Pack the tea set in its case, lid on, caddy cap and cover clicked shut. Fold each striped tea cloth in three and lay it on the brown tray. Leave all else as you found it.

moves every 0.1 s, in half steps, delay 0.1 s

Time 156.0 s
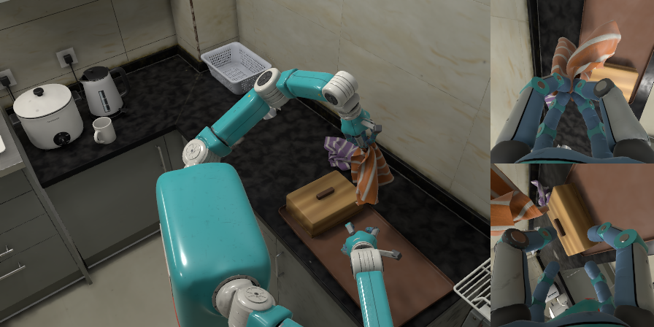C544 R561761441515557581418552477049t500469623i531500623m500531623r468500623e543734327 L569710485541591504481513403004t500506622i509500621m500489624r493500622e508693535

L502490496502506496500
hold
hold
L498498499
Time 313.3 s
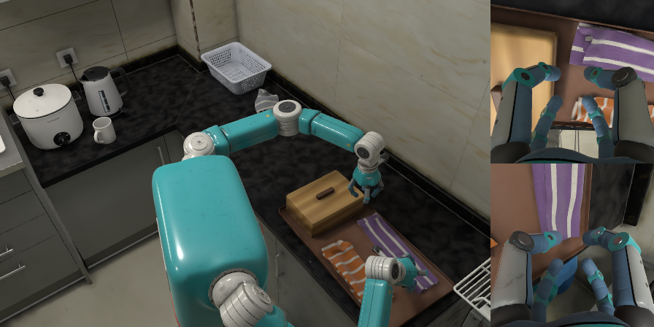C544 R601791428561570536578451461036t500475623i524500623m500525623r475500623e539778348 L578777498506600500599494489039t500526623i526500623m500474623r474500623e519728542

R491462481515500506500 L452482579503480499500
R493464482516502507500 L447492586502478501500
R492464483516502507500 L446492588502478501500
R492464483516502507500 L446492588503480499500
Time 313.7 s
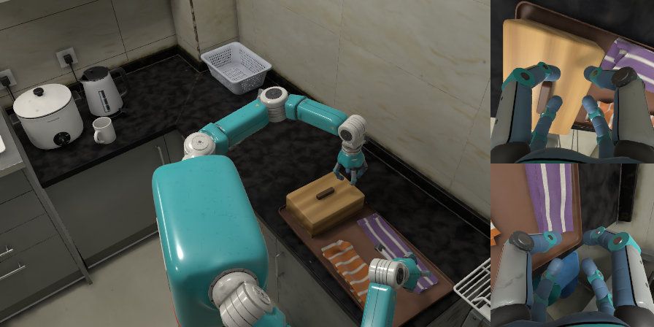C544 R599783424558569543580460456036t500475623i524500623m500525623r475500623e538776343 L568773516506600503600494505040t500526623i526500623m500474623r474500623e510725558

R493464482516502507500 L446494588503480499500
R492466483516502507500 L447494586501480498500
R493470486515502505500 L446494588501480498500
R494476489512500503500 L448496589503478499500
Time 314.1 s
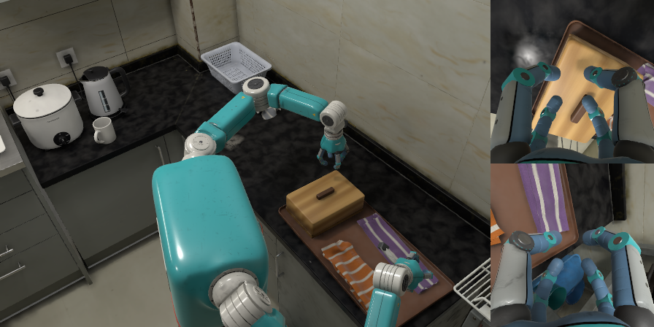C544 R598776421555566551581470450036t500475623i524500623m500525623r475500623e537776340 L557772536507600505598492520040t500526623i526500623m500474623r474500623e495724573

R497484492507500503500 L450496589503478499500
R498490495 L452496590503480499500
L454498591503482499500
R498496499 L454498591503482497500
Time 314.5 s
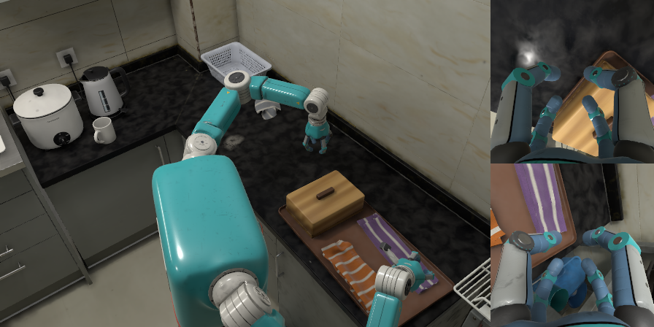C544 R597773419554564554582474449036t500475623i524500623m500525623r475500623e536775338 L546772556507599508593491535040t500526623i526500623m500474623r474500623e479722582

L454498591503480497500
L454498591503480497500
L454500591503480497500
L454500591503480497500
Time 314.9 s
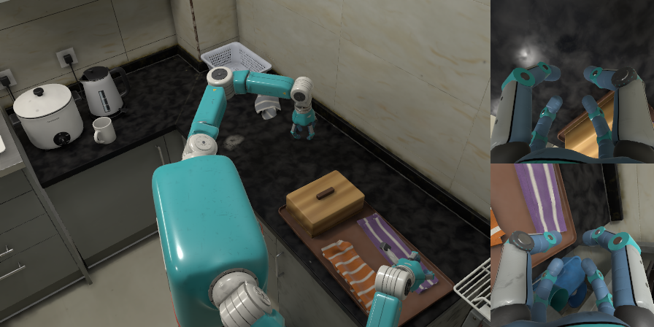C544 R597773419554565554582474449036t500475623i524500623m500525623r475500623e536775338 L537773576508599511587488549040t500526623i526500623m500474623r474500623e464720587

L454498591503480497500
L454498591503480497500
L454500591503482497500
L454500591503482497500
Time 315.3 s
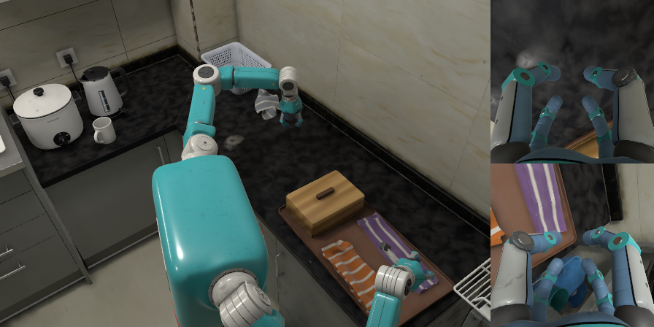C544 R597773419554565554582474449036t500475623i524500623m500525623r475500623e536775338 L527773597508599514578485561040t500526623i526500623m500474623r474500623e451717588

L454500591503480499500
L454506589501482498500
L457514588502482496500
L457522588502482496500
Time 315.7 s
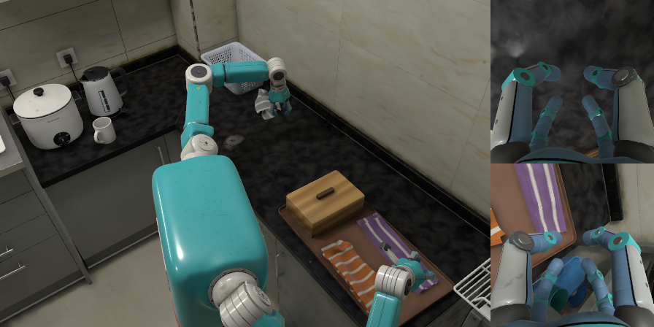C544 R597773419554565554582474449036t500475623i524500623m500525623r475500623e536775338 L517775617508598516568483571040t500526623i526500623m500474623r474500623e444716588

L458528586502484496500
L462530577502486496500
L467528566502488496500
L473524556501490498500
